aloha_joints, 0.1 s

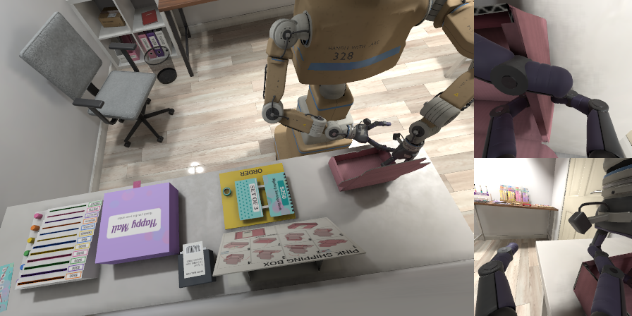R joints 32 19 -77 89 0 6 120, 354 115 866, 29 95 -8, 95 -29 7, 117, tips 0 -66 146, 0 67 147. L joints 92 6 -115 75 -55 -3 72, 484 92 814, 23 -12 -97, -1 99 -12, 5, tips 0 4 128, 0 -18 132. Torso joints 483. Base. Camera 789 -488 1767, -45 -5 -89, 13 98 -12
[1.606, 0.107, -2.002, 1.304, -0.967, -0.061, 1.253, 0.04, 0.000, 0.004, 0.128, 0.000, -0.018, 0.132, 0.557, 0.326, -1.349, 1.562, -0.006, 0.107, 2.091, 0.93, 0.000, -0.066, 0.146, 0.000, 0.067, 0.147, 0.483, 0.000, 0.000, 0.000]

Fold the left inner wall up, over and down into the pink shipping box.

[1.611, 0.123, -1.993, 1.326, -0.961, -0.065, 1.257, 0.00, 0.000, 0.001, 0.125, 0.000, -0.012, 0.129, 0.551, 0.328, -1.320, 1.617, -0.031, 0.047, 2.153, 0.92, 0.000, -0.067, 0.146, 0.000, 0.066, 0.147, 0.482, 0.000, 0.000, 0.000]
